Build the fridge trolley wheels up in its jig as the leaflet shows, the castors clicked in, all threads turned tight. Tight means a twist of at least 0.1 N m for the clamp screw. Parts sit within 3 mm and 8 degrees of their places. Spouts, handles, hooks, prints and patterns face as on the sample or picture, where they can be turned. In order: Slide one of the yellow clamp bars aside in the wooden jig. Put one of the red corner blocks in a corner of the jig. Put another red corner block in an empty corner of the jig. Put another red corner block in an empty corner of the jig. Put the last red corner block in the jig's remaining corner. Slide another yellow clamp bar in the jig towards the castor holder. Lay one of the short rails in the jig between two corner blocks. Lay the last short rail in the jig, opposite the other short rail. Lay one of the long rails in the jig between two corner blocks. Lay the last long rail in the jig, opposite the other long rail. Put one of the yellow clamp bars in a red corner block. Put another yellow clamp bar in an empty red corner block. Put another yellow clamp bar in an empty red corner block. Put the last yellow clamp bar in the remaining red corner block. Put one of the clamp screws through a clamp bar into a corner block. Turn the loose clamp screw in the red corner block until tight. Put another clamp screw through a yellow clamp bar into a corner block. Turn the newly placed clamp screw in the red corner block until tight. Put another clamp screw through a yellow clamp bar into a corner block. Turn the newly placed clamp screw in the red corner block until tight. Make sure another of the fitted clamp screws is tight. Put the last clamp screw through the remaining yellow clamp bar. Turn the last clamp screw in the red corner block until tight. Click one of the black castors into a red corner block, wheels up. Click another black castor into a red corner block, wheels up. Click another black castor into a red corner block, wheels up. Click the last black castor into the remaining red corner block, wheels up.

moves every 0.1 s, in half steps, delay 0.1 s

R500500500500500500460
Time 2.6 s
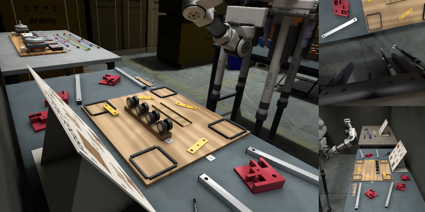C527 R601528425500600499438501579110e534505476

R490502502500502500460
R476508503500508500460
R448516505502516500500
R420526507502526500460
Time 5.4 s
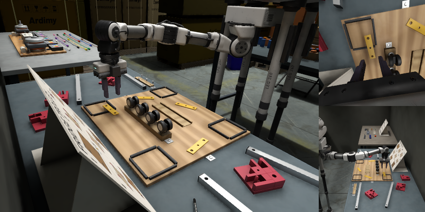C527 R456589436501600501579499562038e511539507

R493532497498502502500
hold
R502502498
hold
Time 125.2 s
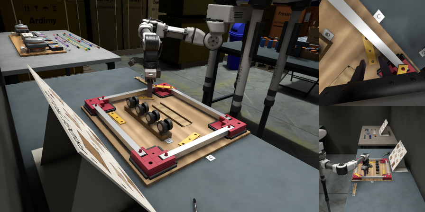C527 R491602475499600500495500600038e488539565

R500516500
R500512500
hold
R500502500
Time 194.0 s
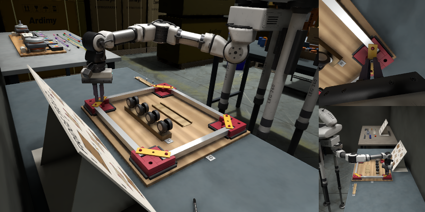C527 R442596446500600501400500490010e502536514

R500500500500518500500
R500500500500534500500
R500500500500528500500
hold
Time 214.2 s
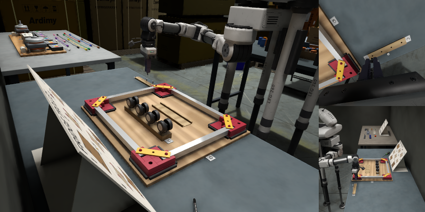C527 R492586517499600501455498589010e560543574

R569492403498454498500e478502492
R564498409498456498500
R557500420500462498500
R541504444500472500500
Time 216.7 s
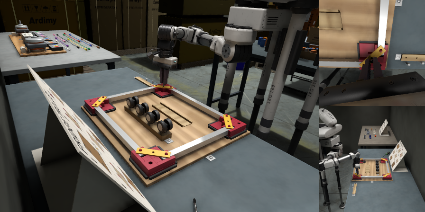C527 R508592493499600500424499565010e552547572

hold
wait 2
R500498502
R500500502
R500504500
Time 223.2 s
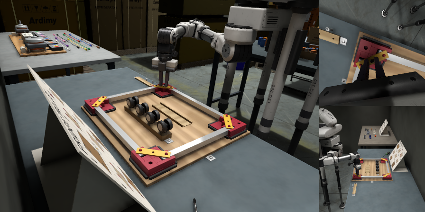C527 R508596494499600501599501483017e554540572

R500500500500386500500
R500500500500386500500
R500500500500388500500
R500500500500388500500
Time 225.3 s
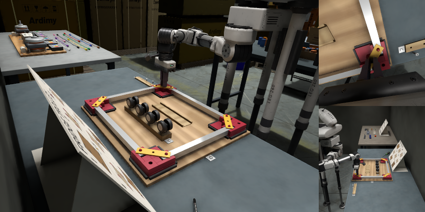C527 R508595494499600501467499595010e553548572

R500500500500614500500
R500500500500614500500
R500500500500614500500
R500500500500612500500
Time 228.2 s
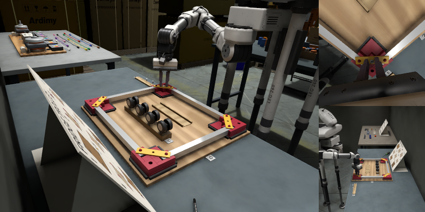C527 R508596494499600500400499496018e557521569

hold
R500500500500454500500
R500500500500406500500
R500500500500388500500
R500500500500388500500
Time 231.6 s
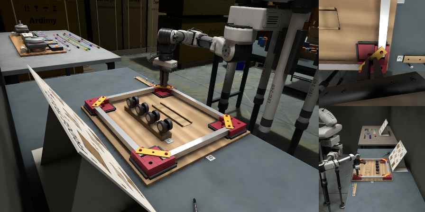C527 R508596494499600500424499565010e553550572

hold
R500500500500546500500
R500500500500592500500
R500500500500612500500
R502500500500612500500e500492500
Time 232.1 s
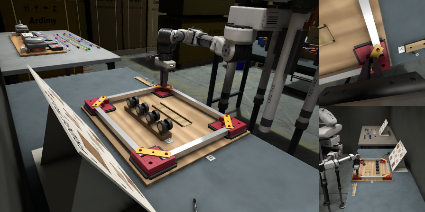C527 R508596494499600501468499595010e553548572

R502500500500612500500
R502500500500614500500
R500500500498614500500
R500500500498612500500
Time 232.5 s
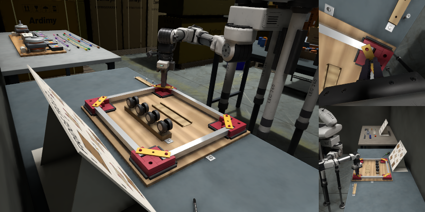C527 R508596494499600501548500588010e553545572

R500500498500612500500
R500500498500614500500
R500500500500614500500e502486500
R500500500498614500500
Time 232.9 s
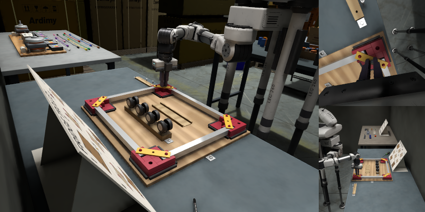C527 R508596494499600501597500524010e553541572

R500500500500614500500
R500500498500614500500
R500500498500612502500e502482498
R498500500500612502500
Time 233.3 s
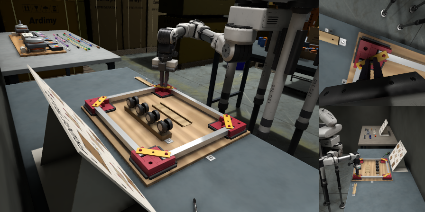C527 R509596494499600501583501444010e554537572

R498500500500614500500
R498500500500614500500
R498500500500614502500e501480496
R498500500500614502500
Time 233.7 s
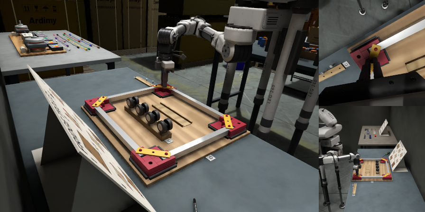C527 R509596493499600500514500401010e555533571

R498500500500614500500
R498500500502612500500
R498500502502612500500
R498500502500614500500e503478493
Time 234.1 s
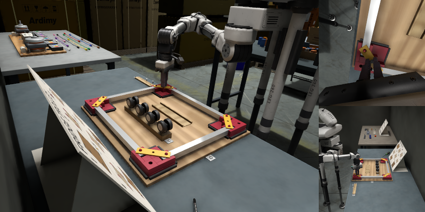C527 R509596493499600500437500422010e555527570

R498500502500614500500
R498500502500608500510
R500500502502582500507
R500500502502550500500
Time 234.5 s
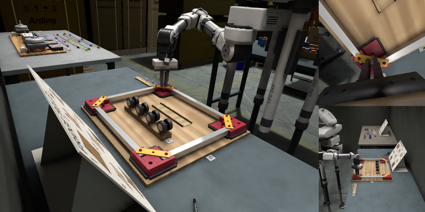C527 R508596493499600500401499486010e556522569

R500500502500522500500
R500500500500506500500
hold
hold
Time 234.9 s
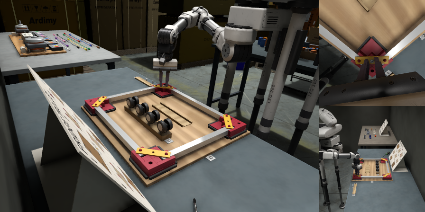C527 R508596494499600501400499496017e556521569

hold
hold
R500500500500454500500
R500500500500408500500
R500500500500388500500e496536509
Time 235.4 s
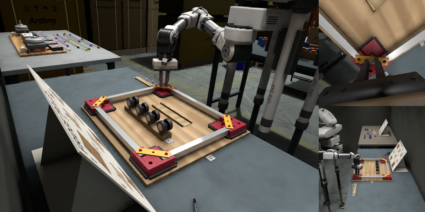C527 R508596494499600501407500464017e556523569

R500500500500386500500
R500500500500386500500
R500500500500386500500
R500500500500388500500
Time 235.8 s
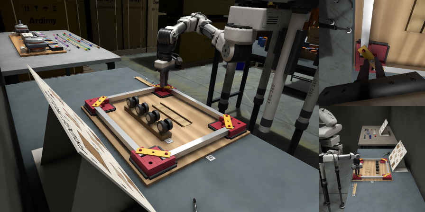C527 R508596494499600501464500407017e555530571

R500500500500388500500
R500500500500386500500
R500500500500386500500
R500500500500386500500
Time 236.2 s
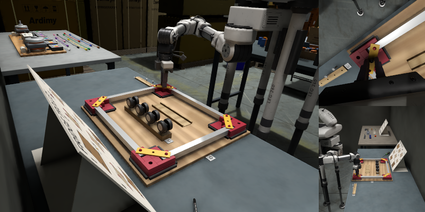C527 R508596494499600501545501411017e555534572

R500500500500386500500e497528503
R500500500500388500500
R500500498500388500500
R500500500500386500500
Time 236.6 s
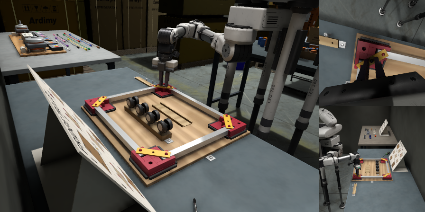C527 R508596494499600501596501473017e554539572

R500500500500386500500
R500500500500388500500
R500500500500388500500
R500500500500386500500
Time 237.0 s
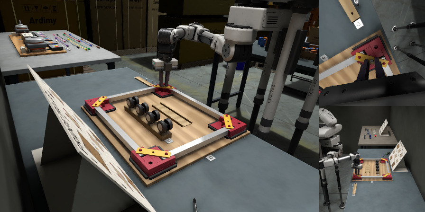C527 R508596494499600500585501553017e554543572

R500500500500386500500
R500500500502386500500
R500500500502386500500
R500500500500388500500e496522499
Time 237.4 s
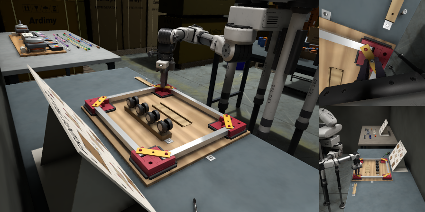C527 R509596494499600501518499598017e553546572

R500500500500388500500
R498502500500386500500
R500500500500392500483
R500500500500420500500
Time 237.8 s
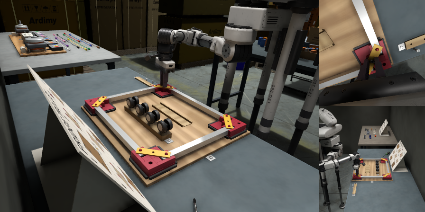C527 R508596494499600500441499580017e553550572

R500500500500452500500
R500500500500478500500
R500500500500492500500
hold
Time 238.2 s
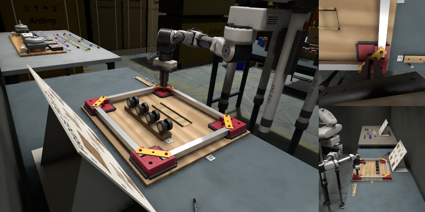C527 R508596494499600500424499565010e553551572

hold
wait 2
R500500500500546500500
R500500500500592500500
R500500500500612500500
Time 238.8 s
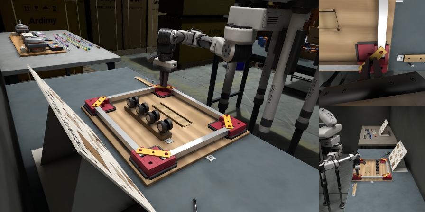C527 R508596494499600500440499580010e553549572

R500500500500614500500e500490500
R502500500500614500500
R502500500500612500500
R500500500500612500500
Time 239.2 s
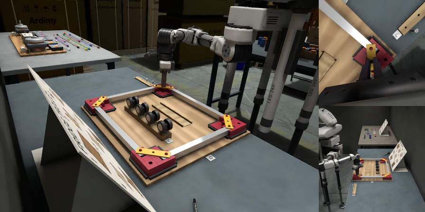C527 R508596494499600501519499598010e553546572

R500500500500614500500
R500500500498614500500
R500500498498614500500e504488501
R500500498500614500500
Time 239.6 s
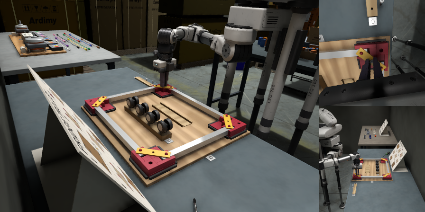C527 R508596494499600500585500552010e554543572

R500500498500612500500
R500500500500612500500e502488500
R500500500500614500500
R500500500500614500500
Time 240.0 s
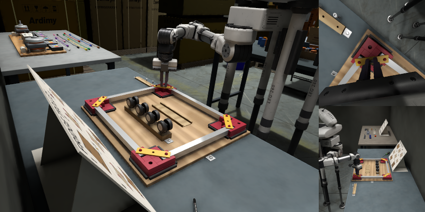C527 R509596494500600501596500472010e554540572

R498500500500614502500
R498500500500614500500
R498500500500614500500
R498500500500612500500e501480496
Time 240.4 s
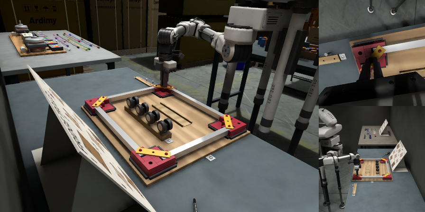C527 R509596494500600500544500410010e555534571

R498500500502612502500
R498500500502614500500
R498500500500614500500e503480497
R498500500500614502500
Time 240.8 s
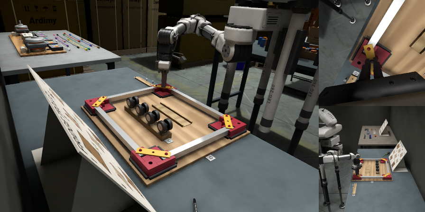C527 R509596493500600500463500407010e555530571

R498500502502614502500
R500500502500614500500
R500500502500608500510e503478495
R500500502500580500507
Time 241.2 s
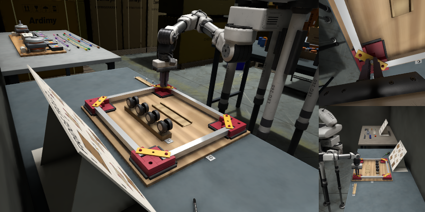C527 R508596493499600500407499464010e556524570

R500500500500548500500
R500500500500522500500
hold
hold
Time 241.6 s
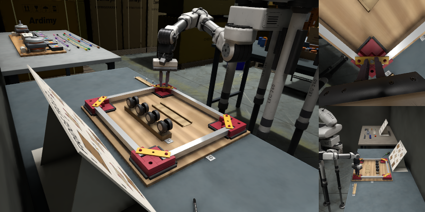C527 R508596494499600500400499495017e556522569

hold
hold
R500500500500454500500
R500500500500408500500
R500500500500388500500
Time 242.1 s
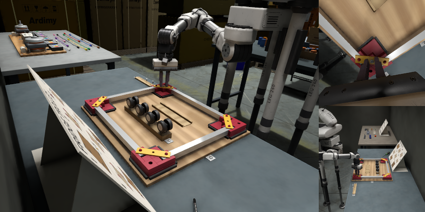C527 R509596494499600500407499464017e556525570

R498500500500388500500
R500500500500388500500
R500500500500386500500e495530503
R500500500500386500500
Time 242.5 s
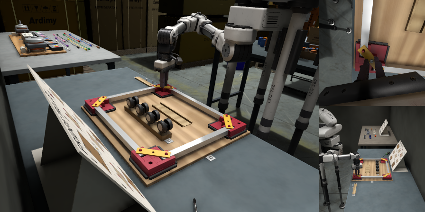C527 R508596494499600500464500407017e555530571

R500500500500386500500
R500500500500386500500
R500500500500386500500
R500500500500388500500
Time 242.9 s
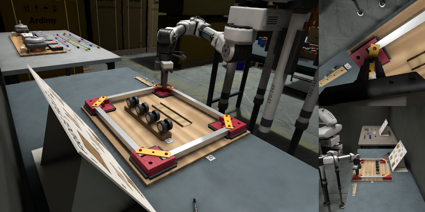C527 R508596494500600500545501411017e554535572

R500500500500388500500
R500500500500386500500
R500500500500386500500
R500500500500386500500
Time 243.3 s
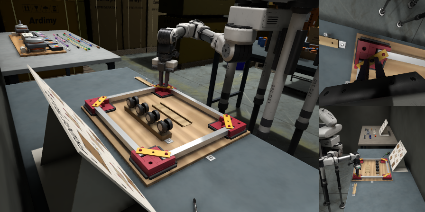C527 R508596494499600501596501473017e554539572

R500500498500388500500
R500500500500388500500e498524502
R500502500500386500500
R500502500500386500500
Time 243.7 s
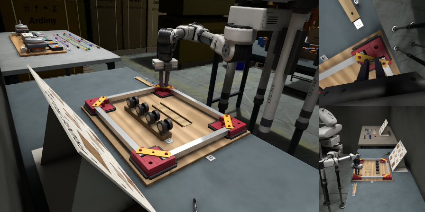C527 R508596494499600501585500553017e553544572

R500500500500386500500
R500500500500388500500
R498500500500388500500
R500500500500386500500
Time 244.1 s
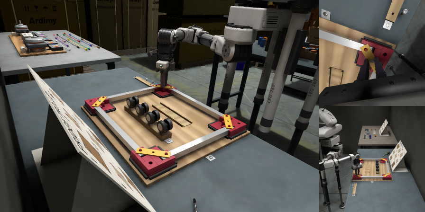C527 R508596494499600500518500598017e553547572

R500500500500386500500
R500500500502388500500
R500500500502392500483e493516497
R500500500500418500500
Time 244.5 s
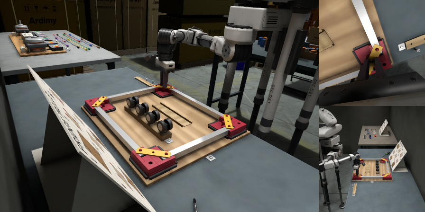C527 R508596494499600501441499580017e552550572

R500500500500452500500
R500500500500478500500
hold
hold
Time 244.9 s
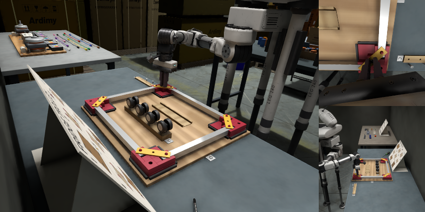C527 R508596494499600501424499565010e552551572

hold
hold
R500500500500544500500
R500500500500588500500
R500500500500606500500
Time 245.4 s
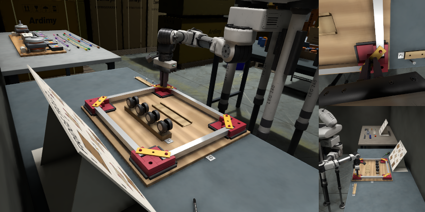C527 R508596494499600501447499585010e552550572

R500500500500608500500
R502500500500608500500e503494503
R502500500500608500500
R500500500500608500500
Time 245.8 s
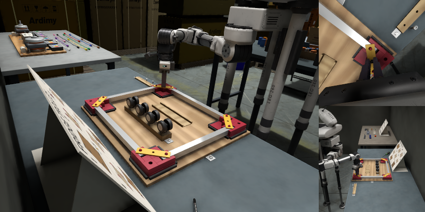C527 R508596494499600501524499597010e553547572

R500500498498608500500
R500500498498608500500
R500500498500608500500
R500500500500608500500
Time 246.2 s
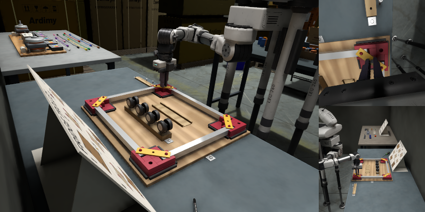C527 R508596494500600501586500551010e553543572

R500500500500606500500
R500500500500608500500e502490500
R500500498500608502500
R500500498500608502500
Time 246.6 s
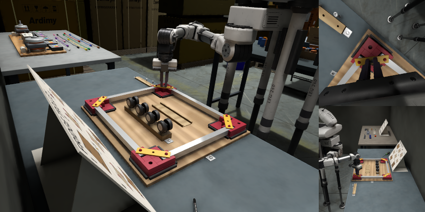C527 R509596494499600501597501475010e554540572

R498500498500608500500
R498500500500608500500
R498500500500608502500
R498500500500608502500e502486498
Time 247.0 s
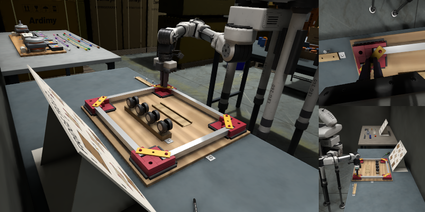C527 R509596493499600501550501414010e554536572

R498500500500608500500
R500500500500608500500
R500500502500608500500
R500500502500608500500
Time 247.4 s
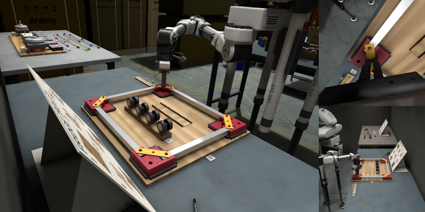C527 R508596493499600500474500403010e555532571

R500502502500608500500
R500502502502608500500e501478496
R500502500502604500500
R500502500500580500500
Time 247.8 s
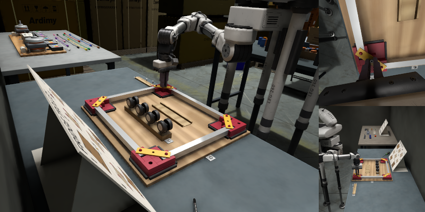C527 R508596494499600501414500449010e555527570

R500502500500548500500
R500502500500522500500
R500502500500508500500
hold
